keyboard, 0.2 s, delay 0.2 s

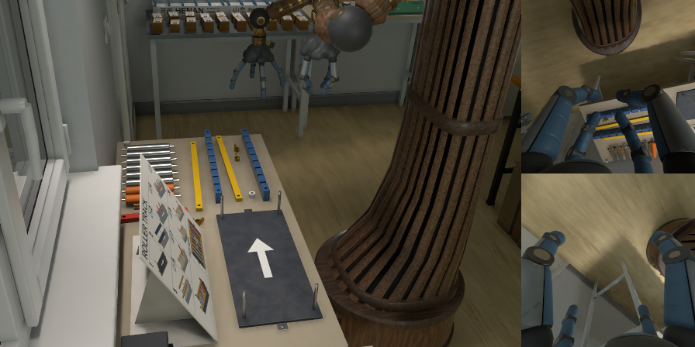R 17 904 2251, 0 100 0, 23 0 -97, 195, tips 0 -110 179, 109 0 179, 0 109 179, -109 0 179. L 211 704 1750, 0 100 0, 67 0 -74, 46, tips 0 33 178, 33 0 179, 0 -33 179, -33 0 179. Base. Camera 1753, 2 51 86, 100 -3 0

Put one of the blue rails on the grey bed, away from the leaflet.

B 45 -15 3.0
